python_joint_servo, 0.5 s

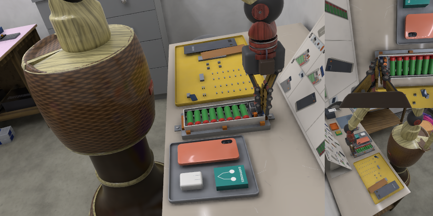R joints 18 9 71 66 0 35 68, 540 -164 808, 0 0 -100, -100 -8 0, 1. Torso joints 250. Camera 435 -822 1314, -20 79 -58, 98 11 -19
arm.servo_j([0.313, 0.153, 1.231, 1.148, -0.001, 0.608, 1.180])
arm.gripper.move(0.001)
torso.move(0.250)

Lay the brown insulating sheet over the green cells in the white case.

arm.servo_j([0.243, 0.048, 1.215, 1.229, -0.001, 0.650, 1.040])
arm.gripper.move(0.048)
